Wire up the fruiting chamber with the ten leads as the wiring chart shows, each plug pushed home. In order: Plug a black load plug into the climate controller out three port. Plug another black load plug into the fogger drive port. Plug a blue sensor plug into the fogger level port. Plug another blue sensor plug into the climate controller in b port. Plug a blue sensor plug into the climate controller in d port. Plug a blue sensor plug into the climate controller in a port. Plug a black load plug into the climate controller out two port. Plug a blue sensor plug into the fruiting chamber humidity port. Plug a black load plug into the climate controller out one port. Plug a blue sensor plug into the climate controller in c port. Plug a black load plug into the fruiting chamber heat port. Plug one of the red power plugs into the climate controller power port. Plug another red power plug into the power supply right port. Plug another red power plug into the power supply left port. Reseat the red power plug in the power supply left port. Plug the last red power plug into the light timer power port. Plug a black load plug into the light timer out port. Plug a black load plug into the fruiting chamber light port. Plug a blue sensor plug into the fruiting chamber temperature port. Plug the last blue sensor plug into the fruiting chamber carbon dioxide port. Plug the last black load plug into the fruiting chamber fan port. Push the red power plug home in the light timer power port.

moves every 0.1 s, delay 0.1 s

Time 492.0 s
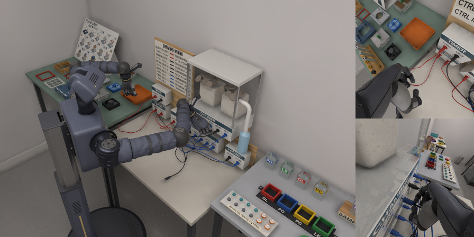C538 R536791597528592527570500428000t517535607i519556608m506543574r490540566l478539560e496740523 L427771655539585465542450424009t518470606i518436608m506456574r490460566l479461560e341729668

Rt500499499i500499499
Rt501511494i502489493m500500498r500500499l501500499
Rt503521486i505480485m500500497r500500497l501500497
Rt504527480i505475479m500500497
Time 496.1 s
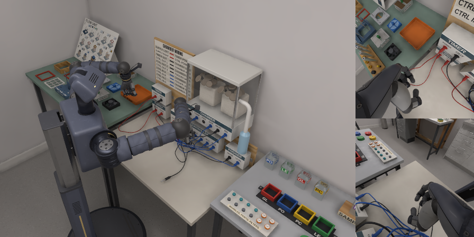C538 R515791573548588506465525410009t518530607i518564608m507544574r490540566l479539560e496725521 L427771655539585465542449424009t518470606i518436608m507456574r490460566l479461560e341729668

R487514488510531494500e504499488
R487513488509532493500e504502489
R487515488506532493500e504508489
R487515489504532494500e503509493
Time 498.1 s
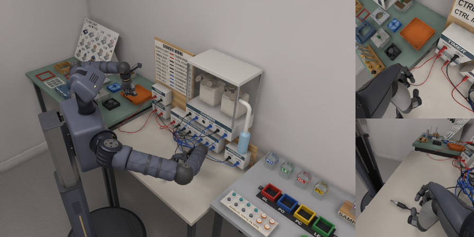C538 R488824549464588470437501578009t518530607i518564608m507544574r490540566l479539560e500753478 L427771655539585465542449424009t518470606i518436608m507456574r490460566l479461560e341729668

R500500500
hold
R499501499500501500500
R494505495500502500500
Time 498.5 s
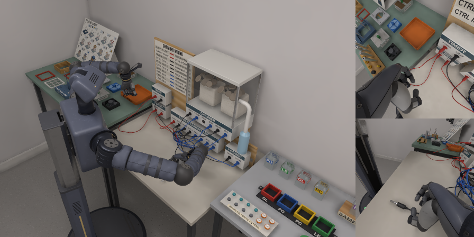C538 R488824549463588471438500579009t518530607i518564608m507544574r490540566l479539560e499753478 L427771655539585465542450424009t518470606i518436608m507456574r490460566l479461560e341729668

R488510491500503500500
R484515489500503500500
R485518488500503499500
R489518491500503500500
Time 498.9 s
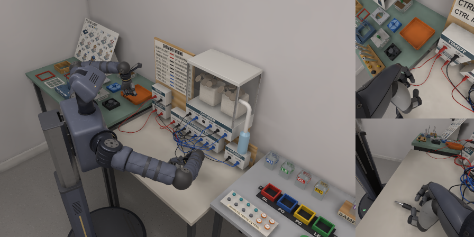C538 R483829545462588473442500581009t518530607i518564608m507544574r490540566l479539560e498755473 L427771655539585465542450424009t518470606i518436608m507456574r490460566l479461560e341729668

R494517495
R498514499
R499510500
hold
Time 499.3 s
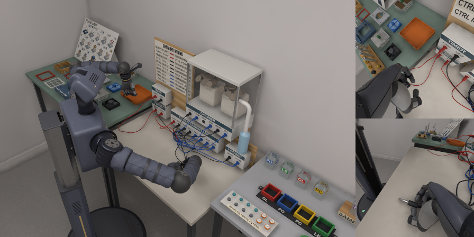C538 R481836543461588473443500582009t518530607i518564608m507544574r490540566l479539560e497758471 L427771655539585465542450424009t518470606i518436608m507456574r490460566l479461560e341729668

hold
Rt500503500i501496500
Rt500504500
Ri500495500
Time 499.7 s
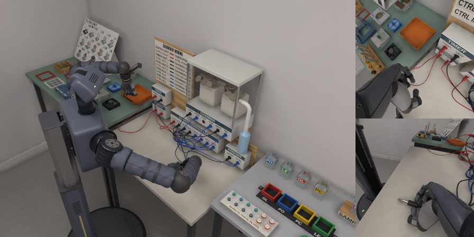C538 R481836543461588473443500582007t518531606i518562608m507544574r490540566l479539560e497758471 L427771655539585465542450424009t518470606i518436608m507456574r490460566l479461560e341729668

Rt499503500i500495500
Rt499498500i500498500
Rt501508496i502491495m500500498r500500499l500501499
Rt502519489i504483488m500500497r500500497l501500497
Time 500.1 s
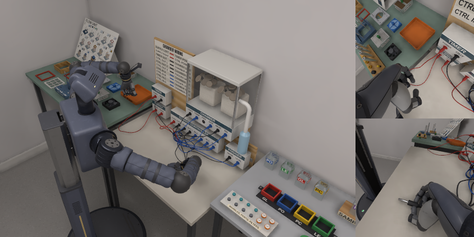C538 R480836543461588474443500582004t518532606i518559608m507544574r490540566l479539560e497759471 L427771655539585465542449424009t518470606i518436608m507456574r490460566l479461560e341729668

Rt503527483i505477482m500500497
Rt502522487i504481487m500500497r500500497l501501497
Rt502519490i504482490m500500497r500500497l501501497
Rt502514493i503486493m500500497r500500497
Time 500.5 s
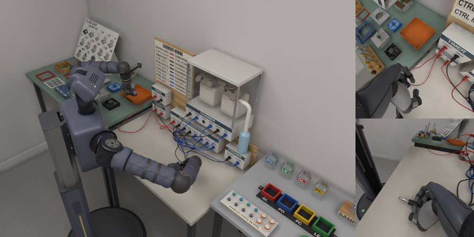C538 R480837543461588473443500582000t518535605i519558606m507544570r490540563l479540556e497759471 L427771655539585465542450424009t518470606i518436608m506456574r490460566l479461560e341729668

Ri503486492m500500497r500500497l500500498
Rt502517490i504483490m500500497r500500497l500500498
R500500500t502521486i504480486m500500497l500500498
R501492500499499499500t503523484i505478484m500500497r500501497l500501498
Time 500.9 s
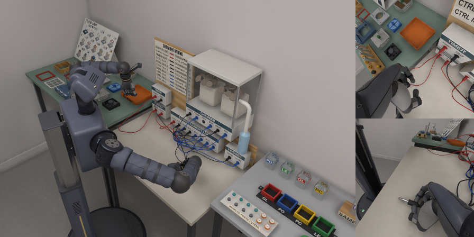C538 R480836543461588473443500582000t518535606i518557607m507544567r490540559l479540553e497759471 L427771655539585465542450424009t518470606i518436608m506456574r490460566l479461560e341729668

R501482501498497498500m500500497
R503475506494491495500t502519488i504481487m500500497r499501498l500501498
R505472510490485491500t501514492i503485491m500500497r499501498
R508474513488480488500t501515491i503484490m500501498l500501499
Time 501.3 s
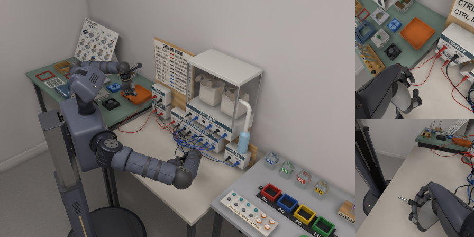C538 R482829544469588465436508576000t518536605i519558607m507544563r490541557l479541551e498754474 L427771655539585465542450424009t518470606i518436608m506456574r490460566l479461560e341729668

R508479513487478486500t502518489i504482488r500502499
R508482514488476485500l500501500
R508481514491475485500t502514492i503486492m500501500l500501499
R509481514494473488500t501511494i502488494
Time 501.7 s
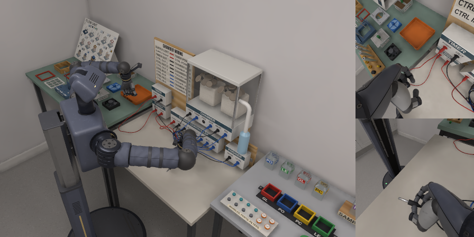C538 R487819549503583445419535548001t518535606i519558607m507545561r490543555l478542550e502745492 L427771655539585465542450424009t518470606i518436608m507456574r490460566l479461560e341729668

R509481515497471492500m500500501l500499500
R509481516499470497500l500499501
R510482516501470501500
R510483515501471506500
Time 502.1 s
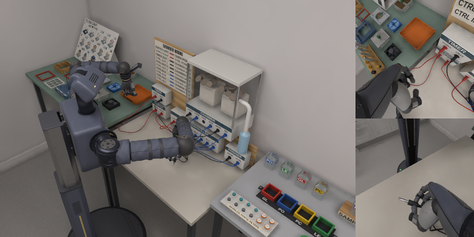C538 R492811556535580451411544509002t518535606i518558608m507545562r490543555l478542550e501738507 L427771655539585465542450424009t518470606i518436608m506456574r490460566l479461560e341729668

R509484515499471510500
R508485515498472512500
R508486515497473513500
R509487514495473513500
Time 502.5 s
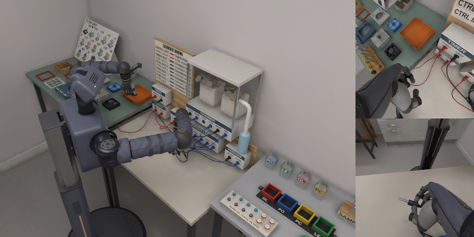C538 R497804563540585466410530469002t518535606i518558608m507545562r490543555l478542551e499735515 L427771655539585465542450424009t518470606i518436608m507456574r490460566l479461560e341729668

R509488515494472512500e488492529
R509488515493471509500t502513493i503487492e485481532
R509488516493471507500t501512494i502488493e483479531
R509488516494471506500
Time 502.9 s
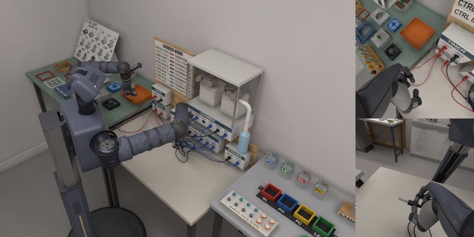C538 R501799570538589475428511432001t518535606i518557607m507545562r490543555l478542551e494731528 L427771655539585465542450424009t518470606i518436608m507456574r490460566l479461560e341729668

R509489516495470505500
R510491516496469503500e493501512
R510491517497469502500e496503507
R510492517498470501500t502513492i503487492e498501504
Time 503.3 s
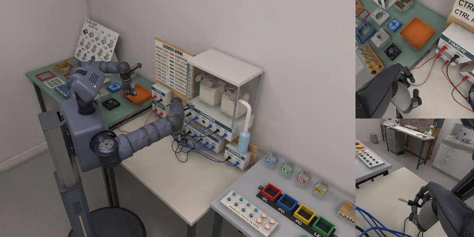C538 R505794578541590486464501407002t518535606i519557607m507545562r490543555l478542551e489728536 L427771655539585465542450424009t518470606i518436608m507456574r490460566l479461560e341729668

R510492517499470500500e499494501
R510493517500469500500t502512493i503488493e501490497
R511494518500469500500t502512494e501486495
R513495518500469500500e502487494
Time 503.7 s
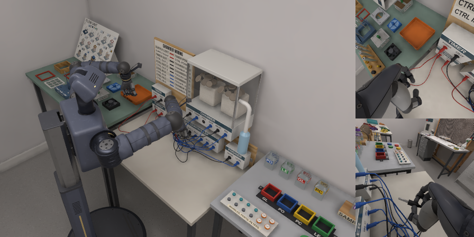C538 R509791587542591504510500400002t518535606i518557607m507545562r490543555l478542551e489726537 L427771655539585465542449424009t518470606i518436608m506456574r490460566l479461560e341729668

R513496518500470501500
R514498518500472501500t502515492i503486492
R514500518499474500500t501512493i502488493e505498490
R515501518500478500500t502513493i503487493
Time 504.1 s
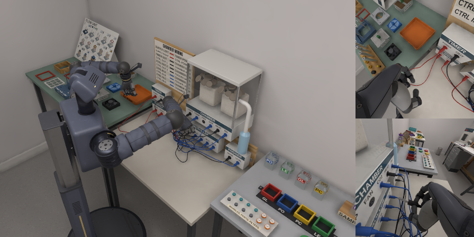C538 R514790594536591519547500412002t518535606i518557607m507545562r490543555l478542551e490721534 L427771655539585465542449424009t518470606i518436608m507456574r490460566l479461560e341729668

R515502517500483500500t502516491i502484490
R513500514500489500500t503519488i500482488
R510500511500495500500i504483489
R506500506t502516491i503485491
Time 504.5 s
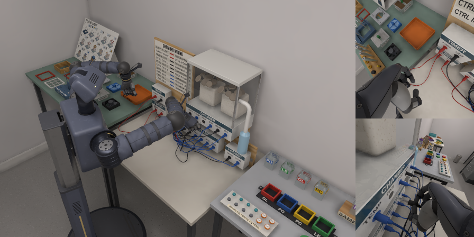C538 R521790602530591528569500428001t518535606i519557607m507545562r490543555l478542551e491722532 L427771655539585465542450424009t518470606i518436608m507456574r490460566l479461560e341729668

Rt502512494i503489494
hold
Rt502512493i500488493
hold
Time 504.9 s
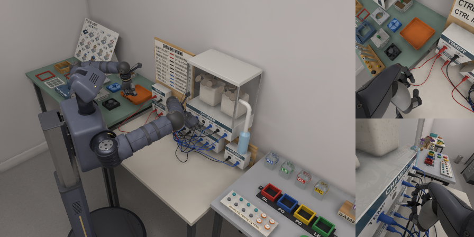C538 R522791603530591528569499428000t517535606i527556607m507545562r490543555l478542551e490723533 L427771655539585465542450424009t518470606i518436608m506456574r490460566l479461560e341729668

hold
hold
Rt505513493i494489493
hold
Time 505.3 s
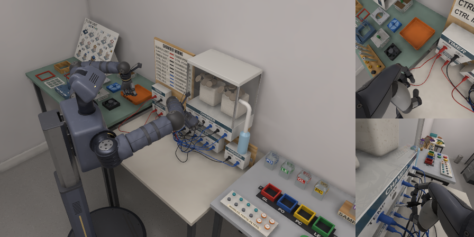C538 R522791603530591528569500428000t516535606i527555607m507545562r490543555l478542551e490723533 L427771655539585465542450424009t518470606i518436608m507456574r490460566l479461560e341729668

hold
hold
Ri501489493
hold
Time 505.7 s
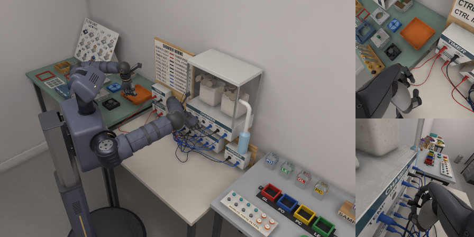C538 R522791603530591528569500428002t519535606i520557608m507545562r490543555l478542551e490722533 L427771655539585465542450424009t518470606i518436608m507456574r490460566l479461560e341729668

hold
R501500501499500502500
R503500503497501504500
R505500504495502505500
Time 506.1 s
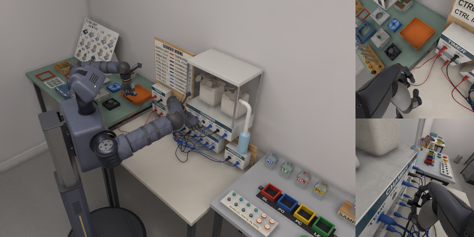C538 R522791604528592527569500428002t519535606i521557608m507545562r490543555l478542551e490723533 L427771655539585465542450424009t518470606i518436608m507456574r490460566l479461560e341729668

R505500503495502506500e496509509
R503501502497501504500
hold
hold
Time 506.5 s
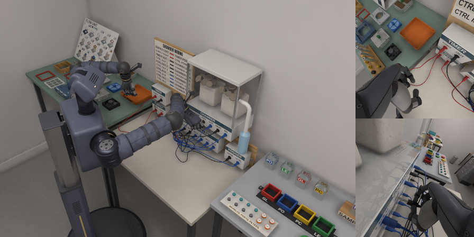C538 R524791605522595521567501426002t519535606i521557608m507545562r490543555l478542551e488725537 L427771655539585465542449424009t518470606i518436608m507456574r490460566l479461560e341729668

hold
R500500499500503499500
R500500500500505499500t503513493i500488493e499509503
hold
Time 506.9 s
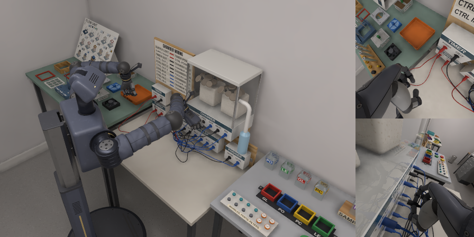C538 R524791604523595520566500425002t519535606i521557608m507545562r490543555l478542551e488726537 L427771655539585465542450424009t518470606i518436608m507456574r490460566l479461560e341729668

R501500501500501500500
R502499502501500499500e500505501
R503499502501500498500e501508500
R504498503502500498500e502508497
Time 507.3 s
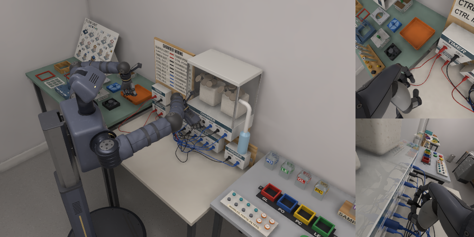C538 R524791605525595520564500423002t520535606i521557608m507545562r490543555l478542551e488729538 L427771655539585465542450424009t518470606i518436608m507456574r490460566l479461560e341729668

R505497504503499497500e502505498
hold
hold
R500498500t503514492i500487491
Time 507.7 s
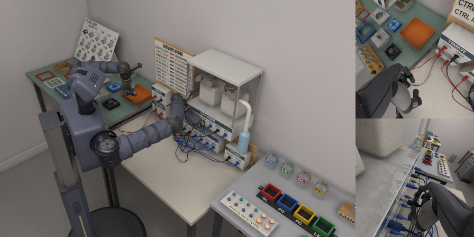C538 R526790606527593523565500424002t520535606i521557608m507545562r490543555l478542551e489731537 L427771655539585465542450424009t518470606i518436608m507456574r490460566l479461560e341729668

Rt503517490i501484489
Rt504520488i502482487
Rt504522485i504480485
Rt504525483i505479484
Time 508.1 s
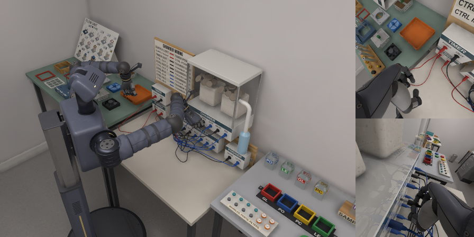C538 R526790607527593523565500424002t520535606i519557607m507545562r490543555l478542551e489731537 L427771655539585465542449424009t518470606i518436608m507456574r490460566l479461560e341729668

Rt504527480i506477482
R504500500501500498500t504527481
R506500502503500497500
R507500504504500496500
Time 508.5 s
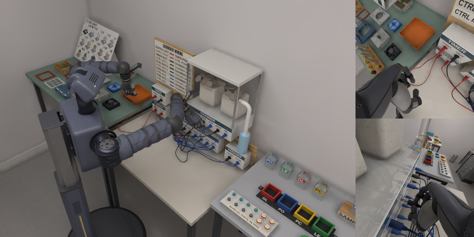C538 R526790607529593524565499424001t519535606i518557608m507545562r490543555l478542551e489731537 L427771655539585465542449424009t518470606i518436608m507456574r490460566l479461560e341729668

R508499505503499496500
R509499506503499497500
R509499506503498497500
R509498506502498498500
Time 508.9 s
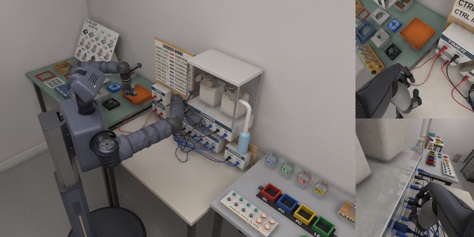C538 R529790609532590529567500426001t518535606i518557608m507545562r490543555l478542551e489732537 L427771655539585465542450424009t518470606i518436608m506456574r490460566l479461560e341729668

R510498507501498499500e499506501
R510498508e498509502
R510498507e498507504
Rt503526481i506476480
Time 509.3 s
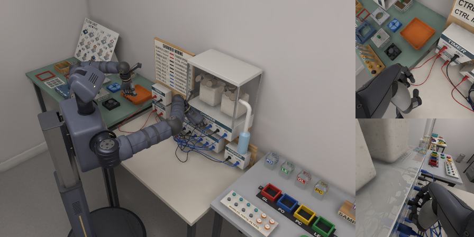C538 R530791611532590530569500427001t518535606i518557608m507545562r490543555l478542551e488734537 L427771655539585465542450424009t518470606i518436608m507456574r490460566l479461560e341729668

R508498505
hold
hold
R503499501t504520487i505480485
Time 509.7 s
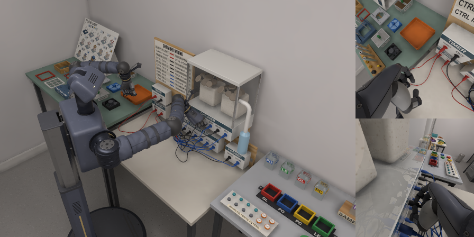C538 R531790611533590530568500427001t516536606i518558608m507545562r490543555l478542551e488735538 L426771655540585465542450424009t518470606i518436608m507456574r490460566l479461560e341729668

R500499498500500500500t501507496i501492496
R499499498t500499500i500501500
R499498499t500498500i500502500
R497492497t500496501i500503500
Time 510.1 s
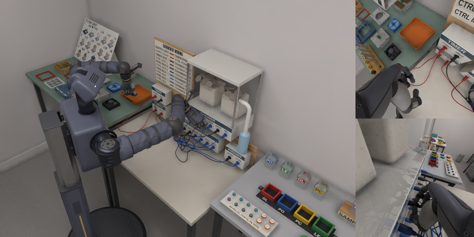C538 R531790611533589530568500427002t516535606i518558608m507545562r490543555l478542551e489734537 L427771655539585465542449424009t518470606i518436608m507456574r490460566l479461560e341729668

R494485492t500496500i500504500
R491480480500501502500i499505500m500499505r500498504l501498504
R488480468501502504500t501499499i499503499m500498507r500499503l501499503
R487485454502503507500t501500500m500499509r500498507l501498506
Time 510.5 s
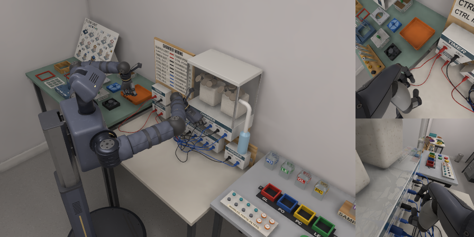C538 R527783605532590530568501426009t516530606i518564609m507544565r490542557l478540553e492731532 L427771655539585465542449424009t518470606i518436608m506456574r490460566l479461560e341729668

R487491443503504509500t501500500r500499504
R487493438504504509500m499500505r500500502l500500502e518488438
R486494437504503510500r500500502l500500502e512485437
R486494437503503510500e507490436
